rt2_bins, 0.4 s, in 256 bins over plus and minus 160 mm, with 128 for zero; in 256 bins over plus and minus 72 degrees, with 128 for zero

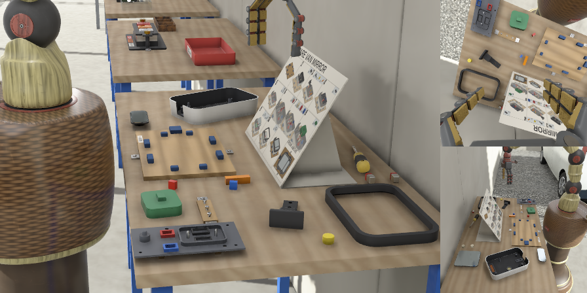R 462 -361 336, 0 0 -100, 0 100 0, 131. Base. Camera -467 -1617 658, 50 80 -33, 85 -53 1

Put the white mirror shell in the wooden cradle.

0 152 189 109 130 128 129 102 128 128 128
